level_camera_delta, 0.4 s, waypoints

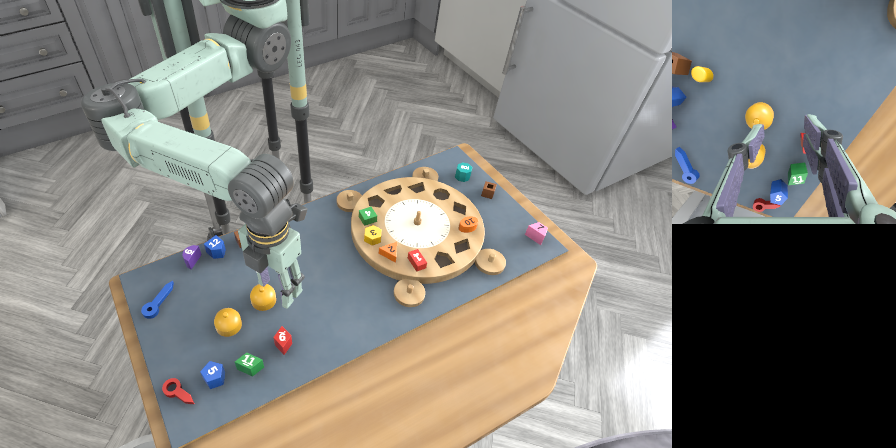R -104 741 503, 0 100 1, 83 0 -56, 50. Base. Camera 838, 0 75 66, 100 0 0

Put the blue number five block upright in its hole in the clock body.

R414503393499556500500 B500500500
